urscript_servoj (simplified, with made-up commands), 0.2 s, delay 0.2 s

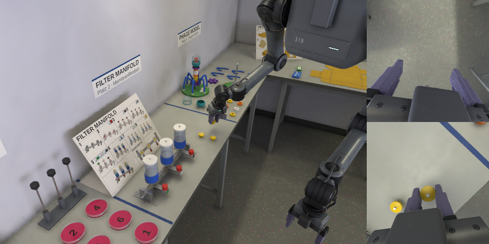R joints -37 6 6 111 37 -77 70, 172 -414 66, -8 -28 -96, -96 29 0, 29. L joints 2 0 4 84 5 -85 -8, 438 275 61, 0 0 -100, 0 -100 0, 94. Torso joints 625. Base. Camera 1116 437 904, -54 -63 -56, -76 65 0
right: servoj([-0.6384, 0.1129, 0.0995, 1.9351, 0.6373, -1.3400, 1.2238])
right: rq_move(176)
left: servoj([0.0304, -0.0047, 0.0630, 1.4606, 0.0796, -1.4904, -0.1422])
left: rq_move(0)
set_torso([0.625])
set_base([0.000, 0.000, 0.0000])

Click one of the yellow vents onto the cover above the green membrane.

right: servoj([-0.4932, 0.3782, -0.1708, 2.0259, 0.6986, -1.5785, 1.2860])
right: rq_move(206)
set_base([0.000, 0.000, 0.0002])
